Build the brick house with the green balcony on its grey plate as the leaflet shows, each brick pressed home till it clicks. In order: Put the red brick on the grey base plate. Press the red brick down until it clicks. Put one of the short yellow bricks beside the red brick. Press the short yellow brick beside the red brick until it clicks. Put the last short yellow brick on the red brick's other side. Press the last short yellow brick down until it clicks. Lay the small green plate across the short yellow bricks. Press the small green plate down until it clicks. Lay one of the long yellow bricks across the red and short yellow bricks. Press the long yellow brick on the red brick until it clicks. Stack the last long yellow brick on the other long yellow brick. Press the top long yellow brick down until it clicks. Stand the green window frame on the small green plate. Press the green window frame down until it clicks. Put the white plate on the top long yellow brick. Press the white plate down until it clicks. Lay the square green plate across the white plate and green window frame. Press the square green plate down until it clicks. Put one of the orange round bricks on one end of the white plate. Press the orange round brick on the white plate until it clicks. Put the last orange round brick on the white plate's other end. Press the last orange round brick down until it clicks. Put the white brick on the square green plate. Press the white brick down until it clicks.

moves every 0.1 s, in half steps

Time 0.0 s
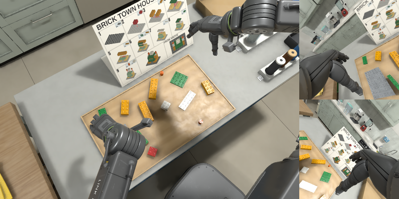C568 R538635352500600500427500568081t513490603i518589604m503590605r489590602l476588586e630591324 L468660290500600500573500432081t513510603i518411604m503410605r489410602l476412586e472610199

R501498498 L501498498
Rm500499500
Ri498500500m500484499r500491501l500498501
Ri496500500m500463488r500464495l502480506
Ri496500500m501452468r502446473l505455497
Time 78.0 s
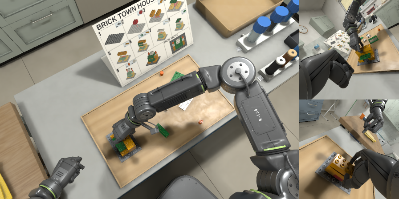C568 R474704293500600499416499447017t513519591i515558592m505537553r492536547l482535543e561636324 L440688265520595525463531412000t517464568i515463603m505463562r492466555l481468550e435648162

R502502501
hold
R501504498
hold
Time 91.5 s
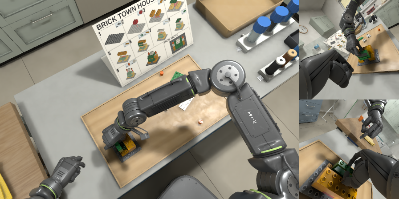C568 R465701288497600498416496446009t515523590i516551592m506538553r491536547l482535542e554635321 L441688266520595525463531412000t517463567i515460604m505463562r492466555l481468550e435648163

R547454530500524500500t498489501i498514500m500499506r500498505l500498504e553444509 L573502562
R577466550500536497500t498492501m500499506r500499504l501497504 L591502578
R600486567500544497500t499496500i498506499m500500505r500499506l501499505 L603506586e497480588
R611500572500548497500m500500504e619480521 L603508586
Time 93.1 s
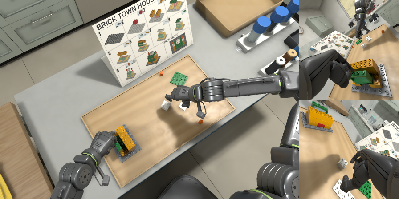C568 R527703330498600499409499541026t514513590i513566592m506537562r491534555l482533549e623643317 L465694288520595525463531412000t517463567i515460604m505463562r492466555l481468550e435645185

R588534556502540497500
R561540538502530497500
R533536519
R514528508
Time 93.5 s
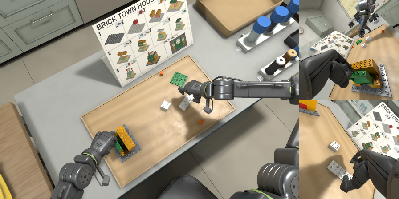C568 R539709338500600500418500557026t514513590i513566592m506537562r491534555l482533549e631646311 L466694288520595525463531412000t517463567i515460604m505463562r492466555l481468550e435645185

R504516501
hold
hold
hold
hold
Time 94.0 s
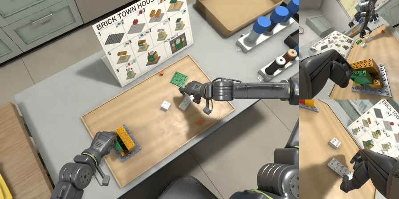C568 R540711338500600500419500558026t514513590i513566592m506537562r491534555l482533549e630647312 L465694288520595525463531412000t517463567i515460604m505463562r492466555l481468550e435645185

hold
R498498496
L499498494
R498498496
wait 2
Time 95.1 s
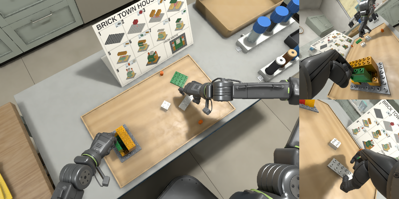C568 R539711338500600500419500558026t514513590i513566592m506537562r491534555l482533549e630646312 L465696287520595525463531413000t517463567i515460604m505463562r492466555l481468550e435646185

R500510497 L499524494i499497501
R498524496 L500528493i499497501
R497534498 L499526494i499498501
R497538498
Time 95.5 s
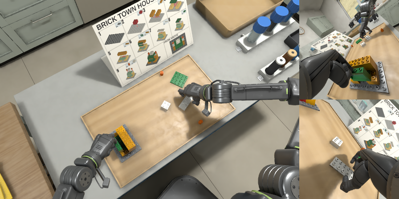C568 R539714337500600501419500558026t514513590i513566592m506537562r491534555l482533549e629646313 L465697286520594526463532413000t517463567i514457605m505463562r492466555l481468550e435648184

R497530500 L500516500i500501500
R499520502t500502500i501497500 L500506503i501504499
R499512502t500504500i501495500 L502492504i501505498
Rt500504500 L500482503
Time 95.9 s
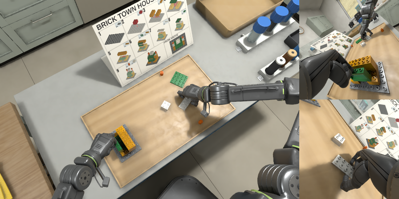C568 R539718338500600500418500558024t514514590i514563592m506537562r491534555l482533549e627647314 L465697287520595526463531413000t517463567i515459605m505463562r492466555l481468550e435648185

Rt500503500i500495500 L503482500i500503499
Rt500502500i500495500
Ri500495500 L504490495i500499500
Ri500499500 Li500498501
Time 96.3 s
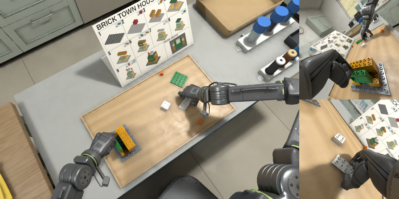C568 R539718338500600500419500558018t513517591i514558592m506537562r491534555l482533549e628647314 L465694287520595525463531412000t517463567i515462604m505463562r492466555l481468550e435646185

Ri500498499 Li500499501
Rt500504499i501495498m500500497r500500498l501501498
Rt500506498i501493497 Li500499500
Rr500500498
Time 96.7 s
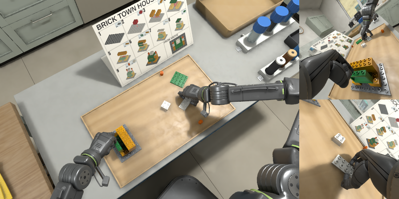C568 R539718338500600500419500558017t514518591i514558591m506537559r491534553l482534548e628647314 L465694287520595525463531412000t517463567i515460604m505463562r492466555l481468550e435646185

Rt501508498i502491497m500500497r500500498l500500498
Rr500500498 Li500501500
Rm500500497r500500498l500500498
Ri501491497m500500497r500500498l500501498 Li500501500
R500494497 L492490491i500499500
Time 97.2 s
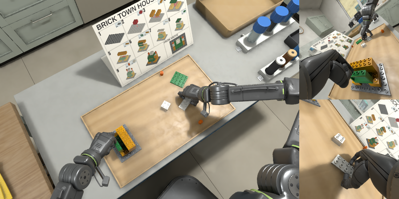C568 R539718338500600500419500558016t514518591i515558592m506537556r492534551l482534546e628647314 L465694287520595525463531412000t517463567i515461604m505463562r492466555l481468550e435646185

R498480496m500500498r500500498l500501498 L478472479
R482466487499492502500 L455462459
R462454471500478500500m500501498r500501498l500501498 L431464436i499499500e494498431
R436450452500464500500 L412474417i500499500
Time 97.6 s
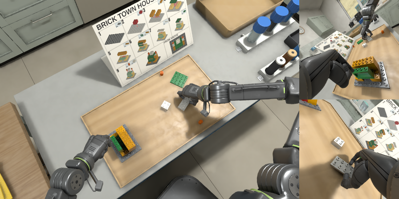C568 R537714336500600500417500555017t514518591i515558592m506537554r492534549l482535544e627646314 L460690283520595525463531412000t517463568i515462604m505463562r492466555l481468550e435646179

R419454442500454500500 L399484408i500499500
R408458436500450500500 L404490411i500497501
R405462434500448500500r500501499 L417494423
R403464433500448500500 L442496444i499497501
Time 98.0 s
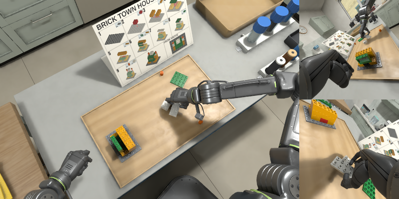C568 R523707327500600500405500532017t514518591i514558592m506538553r492535548l482535543e618643319 L445688269520595525463531412000t517463568i515462604m505463562r492466555l481468550e435648166

R404466431499448502500 L468498466i499499500
R404466431499448502500e398468534 Li499499500
R404466431499448502500
R404466431499448502500
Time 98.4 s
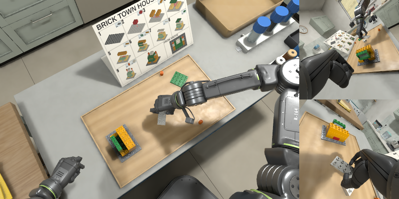C568 R510703318501600500400501508017t514518591i514558592m506538553r492536547l481535543e603639325 L440688265520595525463531412000t517463568i515462604m505463562r492466555l481468550e435648162

R404466431499448502500 Li500499500
R404466431499448502500 L501498498
R404466431500448500500
R404466431500448500500e384488498 Li500499500
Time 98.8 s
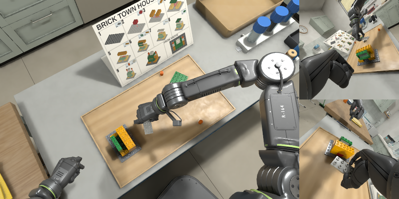C568 R493697306501600500403501475017t514518591i514558592m506538553r492536547l481535543e586635327 L440688265520595525463531412000t517464568i515463603m505463562r492466555l481468550e435648162

R404468431499448502500e382494492
R409476435500450503500
R421494441500456503500 Li500499500
R442508457500468503500
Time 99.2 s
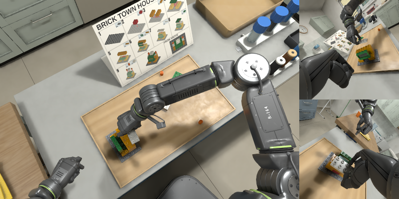C568 R478693296501600500413501450017t514518591i514558592m506538553r492536547l481535543e568635326 L440688265520595525463531412000t517464568i515463603m505463562r492466555l481468550e435648162

R469518475499480502500
R488518489
R500514497
R503510500
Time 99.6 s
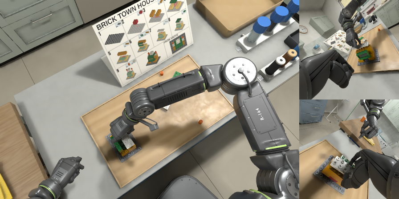C568 R474696293500600500418500443017t514518591i514558592m506538553r492536547l481535543e562638325 L440688265520595525463531412000t517464568i515463603m505463562r492466555l481468550e435648162

R503506500
hold
hold
hold
hold
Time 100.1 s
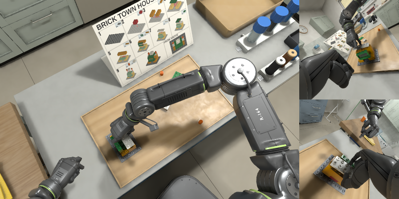C568 R474697293500600500418500443017t514518591i514558592m506538553r492536547l481535543e562639325 L440688265520595525463531412000t517464568i515463603m505463562r492466555l481468550e435649162

hold
R503500500 L503498500
R504500501 L504498501
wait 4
R503500500494500495500
